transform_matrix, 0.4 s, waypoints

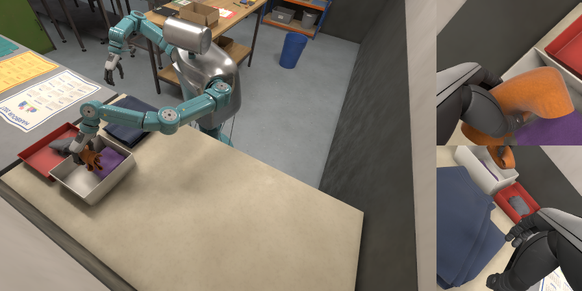R 489 -230 971, 3 2 -100, 84 54 3, 60, tips 15 9 124, 21 85 125, 4 84 125. L 755 181 930, 1 -1 -100, -90 -43 0, 20, tips 15 -33 123, 21 -67 125, 4 -68 125. Base. Camera 621 875 1684, -39 -48 -79, -82 56 7
right matrix: -0.543 0.840 0.027 0.489 0.840 0.542 0.017 -0.230 0.000 0.032 -0.999 0.971; gripper: 0.060; thumb: 0.015 0.009 0.124; index: 0.021 0.085 0.125; middle: 0.004 0.084 0.125
left matrix: 0.431 -0.902 0.005 0.755 -0.902 -0.431 -0.006 0.181 0.008 -0.002 -1.000 0.930; gripper: 0.020; thumb: 0.015 -0.033 0.123; index: 0.021 -0.067 0.125; middle: 0.004 -0.068 0.125
base: 0.000 0.000 0.000

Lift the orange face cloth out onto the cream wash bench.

right matrix: -0.543 0.840 0.026 0.489 0.840 0.542 0.017 -0.230 0.000 0.032 -0.999 0.971; thumb: 0.016 0.009 0.124; middle: 0.004 0.085 0.125
left matrix: 0.431 -0.902 0.005 0.733 -0.902 -0.431 -0.005 0.180 0.007 -0.002 -1.000 0.986; gripper: 0.006; thumb: 0.017 -0.047 0.118; index: 0.021 -0.056 0.122; middle: 0.004 -0.062 0.123
